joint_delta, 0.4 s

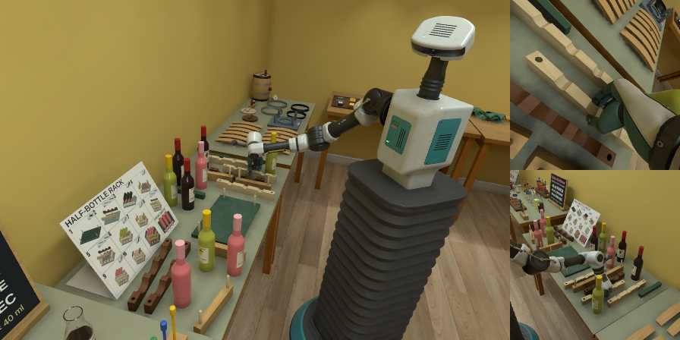R joints 15 42 50 16 -78 100, 312 -666 32, 10 18 -98, -49 -85 -20, 19, tips 16 31 124, 20 66 125, 3 64 125, -13 61 122, -28 62 109. Torso joints 441. Base. Camera 893 770 902, -34 -81 -48, -93 35 7

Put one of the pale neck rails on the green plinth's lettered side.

R478517545521472511485t502523491i500486496m500491497r500495498l500500500 B500500500
